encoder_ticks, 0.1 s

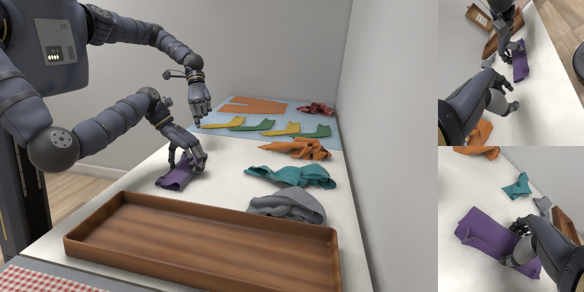R joints 43 7 -77 101 6 -94 76, 457 73 15, 3 0 -100, 100 3 3, 69, tips 14 4 124, 21 89 126, 4 88 125, -13 88 121, -27 86 110. L joints 53 83 -74 121 96 -37 -46, 420 271 92, 18 0 -98, -34 94 -6, 15, tips 15 -25 124, 15 -68 125, 7 -44 74, -10 -41 66, -21 -39 60. Torso joints 657. Base. Camera 781 -744 401, -25 91 -34, 96 28 4
2536,2131,1174,3199,2119,978,2914,69,14,4,124,21,89,126,4,88,125,-13,88,121,-27,86,110,2654,2988,1207,3425,3144,1627,1525,15,15,-25,124,15,-68,125,7,-44,74,-10,-41,66,-21,-39,60,657,0,0,2048

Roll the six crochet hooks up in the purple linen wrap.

2533,2133,1171,3203,2114,978,2916,62,15,8,124,21,85,126,4,85,125,-13,85,122,-27,87,110,2654,2988,1207,3425,3144,1627,1525,15,15,-25,124,15,-68,125,6,-43,74,-10,-41,66,-21,-39,60,657,0,0,2048
